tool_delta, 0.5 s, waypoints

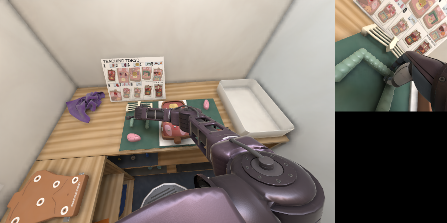R -154 655 453, 0 100 0, -7 0 100, 8, tips 13 24 104, 13 53 105, 5 37 61, -8 34 55, -17 33 49. Base. Camera 676, 0 79 61, 100 0 0

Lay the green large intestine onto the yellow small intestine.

R500500462500500495492t502518494i503483494m500500496r500500496l500500497 B500500500
